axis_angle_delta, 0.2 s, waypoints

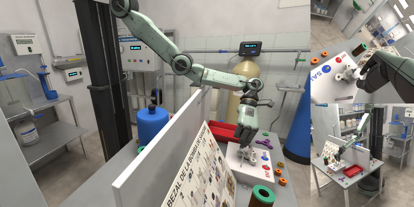R 687 -44 135, -18 -10 -98, 12 -99 8, 7, tips 20 38 148, 21 75 150, 8 52 90, -14 48 79. Base. Camera 633 -714 576, -46 80 -38, 88 48 -5

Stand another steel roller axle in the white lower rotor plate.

position: -0.2 -0.7 3.0; rotation: 0.37 0.70 0.61 5.0; gripper: 0.8; thumb: 0.0 -0.1 0.0; index: 0.0 0.1 0.0; middle: -0.1 0.0 0.0; ring: 0.0 0.0 0.0
base: 0.0 0.0 0.0
